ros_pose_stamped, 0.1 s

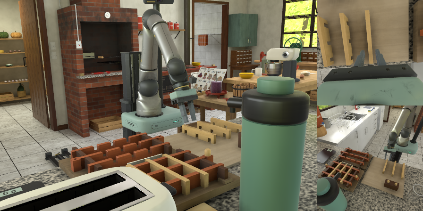R 525 -125 78, 37 0 -93, 0 -100 0, 32. Base. Camera 1372 -896 395, -79 57 -22, 59 81 -3
pose: {position: {x: 0.5251, y: -0.1248, z: 0.0784}, orientation: {x: -0.982, y: -0.001, z: -0.189, w: 0.001}}
gripper: {position: 0.0324}
base: {forward: 0.0000, left: 0.0000, turn_left: 0.000}

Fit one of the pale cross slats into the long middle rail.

pose: {position: {x: 0.5276, y: -0.1253, z: 0.0724}, orientation: {x: -0.982, y: -0.001, z: -0.189, w: 0.001}}
base: {forward: -0.0001, left: 0.0000, turn_left: 0.000}
